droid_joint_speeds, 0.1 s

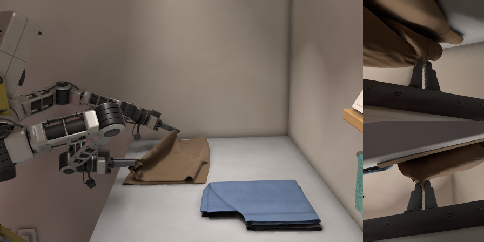R joints 102 9 -130 129 15 -115 136, 450 -77 844, 98 -13 -12, 13 99 0, 7. L joints 99 36 -113 77 -139 31 -108, 714 205 858, 88 -11 -47, 13 99 1, 6. Torso joints 241. Base. Camera 66 -1491 1350, 37 90 -24, 92 -39 -4

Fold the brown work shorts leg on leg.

[-0.10, -0.05, -0.09, -0.07, -0.07, -0.02, 0.06, 0.96, 0.05, -0.02, -0.09, -0.04, 0.24, -0.02, -0.16, 0.93, -0.013, 0.000, 0.000, 0.00]
